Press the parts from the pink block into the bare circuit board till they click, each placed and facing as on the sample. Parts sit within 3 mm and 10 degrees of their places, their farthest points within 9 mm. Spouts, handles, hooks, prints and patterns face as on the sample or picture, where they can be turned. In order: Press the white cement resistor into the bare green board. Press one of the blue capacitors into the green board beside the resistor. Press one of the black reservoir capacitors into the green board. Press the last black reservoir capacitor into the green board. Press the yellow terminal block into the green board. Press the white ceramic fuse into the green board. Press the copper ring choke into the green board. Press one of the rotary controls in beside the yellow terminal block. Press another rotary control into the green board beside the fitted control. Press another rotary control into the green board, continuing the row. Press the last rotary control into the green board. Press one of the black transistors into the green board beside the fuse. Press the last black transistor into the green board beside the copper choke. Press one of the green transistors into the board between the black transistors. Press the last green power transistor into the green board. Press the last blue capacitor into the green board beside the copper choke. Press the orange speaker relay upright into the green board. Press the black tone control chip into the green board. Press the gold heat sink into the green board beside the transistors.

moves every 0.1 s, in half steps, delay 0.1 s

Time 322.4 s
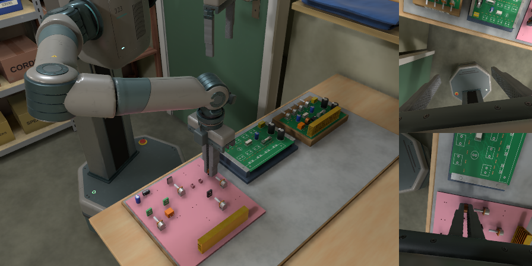C540 R504681426500600500568500427009e424595401 L513626510500600500453500411128e550570585

R513470509e517482507
R532446520
R550432530500502500500
R576430547500504500500
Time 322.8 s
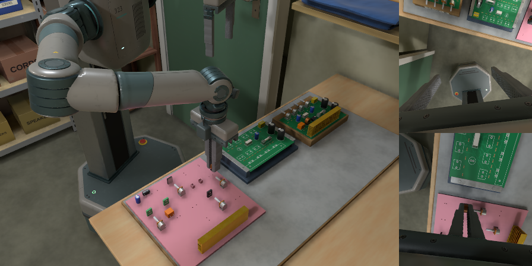C540 R507676428500600500568500426009e426593402 L513626510500600500453500411128e550570585

R594440557498506500500
R603460563
R599478561498506500500
R582498550500504498500e586498546
